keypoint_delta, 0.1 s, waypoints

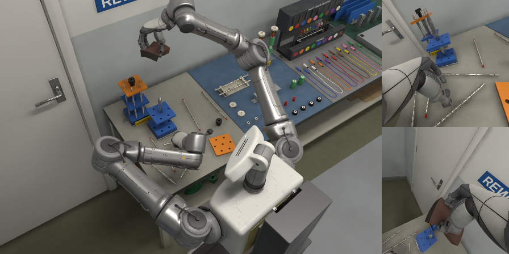R -140 854 1050, -5 99 -14, -93 0 37, 36, tips 13 20 135, 25 73 136, 7 71 136, -11 74 132. L -11 1295 928, 15 97 18, 75 1 -66, 9, tips 17 -33 122, 18 -68 123, 7 -47 80, -11 -43 71. Base. Camera 1362, 1 78 63, 100 -1 0

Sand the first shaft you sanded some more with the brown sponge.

R500500500486500505514500494t501509500i500497499m500496499r500497499 L534527478492502506485502496t500501500i500500500m500500500r500500499 B500500500
